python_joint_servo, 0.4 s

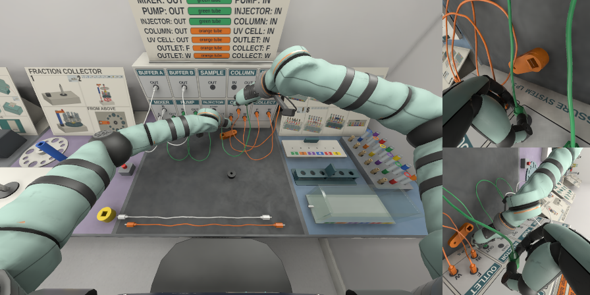R joints 81 56 -58 110 86 -70 -14, 547 -82 1100, 71 -15 -69, 0 98 -21, 3, tips 15 27 90, 16 48 92, 6 38 53. L joints 74 26 -73 70 44 -44 -32, 666 -2 924, 89 19 -41, 0 90 43, 3, tips 17 -27 91, 15 -48 92, 5 -38 52. Torso joints 271. Base. Head 0 46. Camera 122 -1 1392, 62 0 -78, 0 -100 0
right.servo_j([1.419, 0.980, -1.015, 1.928, 1.493, -1.215, -0.244])
right.gripper.move(0.003)
right.move_thumb(0.015, 0.027, 0.090)
right.move_index(0.016, 0.048, 0.092)
right.move_middle(0.006, 0.038, 0.053)
left.servo_j([1.291, 0.445, -1.272, 1.225, 0.762, -0.760, -0.553])
left.gripper.move(0.003)
left.move_thumb(0.017, -0.027, 0.091)
left.move_index(0.015, -0.048, 0.092)
left.move_middle(0.005, -0.038, 0.052)
torso.move(0.271)
base.move(0.000, 0.000, 0.000)
head.move(0.001, 0.802)

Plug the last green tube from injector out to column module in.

right.servo_j([1.419, 0.980, -1.015, 1.927, 1.493, -1.215, -0.245])
right.gripper.move(0.000)
right.move_thumb(0.016, 0.043, 0.081)
right.move_index(0.018, 0.034, 0.083)
left.servo_j([1.236, 0.459, -1.249, 1.258, 0.562, -0.693, -0.536])
left.gripper.move(0.000)
left.move_thumb(0.017, -0.044, 0.082)
left.move_index(0.019, -0.032, 0.082)
